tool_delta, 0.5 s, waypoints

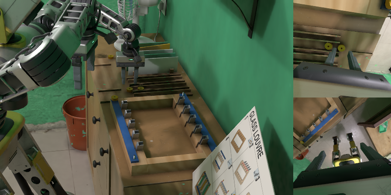R -147 615 1183, 0 100 0, -18 0 -98, 110. L -27 881 1664, 0 100 0, -99 0 -13, 37. Base. Camera 941, 2 50 87, 100 -5 0

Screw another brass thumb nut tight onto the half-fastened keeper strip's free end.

L501498533500500500500 B500500500
